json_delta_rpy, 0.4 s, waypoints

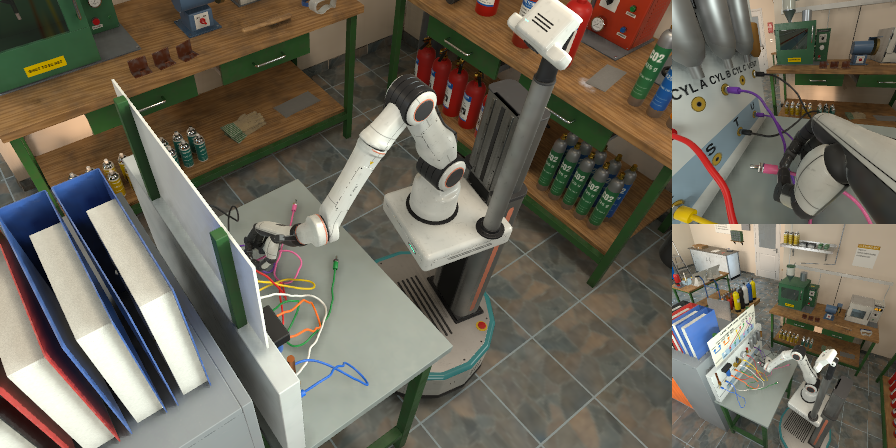R 674 -16 81, 59 10 -80, 17 -99 0, 0, tips 23 57 156, 26 75 158, 9 64 89, -14 61 79, -31 59 72. Base. Camera 831 953 1409, -26 -58 -77, -92 39 1

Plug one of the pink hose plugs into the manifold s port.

{"arm": {"position": {"x": 47.8, "y": 11.4, "z": -12.4}, "rotation": {"roll": 0.2, "pitch": -0.4, "yaw": 0.2}, "thumb": {"thumb_x": 3.7, "thumb_y": 16.5, "thumb_z": -9.5}, "index": {"index_x": 4.0, "index_y": -16.0, "index_z": -11.0}, "middle": {"middle_x": 0.0, "middle_y": 0.1, "middle_z": 0.0}, "ring": {"ring_x": -0.5, "ring_y": 0.7, "ring_z": -0.1}, "little": {"little_x": 0.9, "little_y": -0.5, "little_z": 0.6}}, "base": {"forward": -0.1, "left": 0.0, "turn_left": 0.0}}
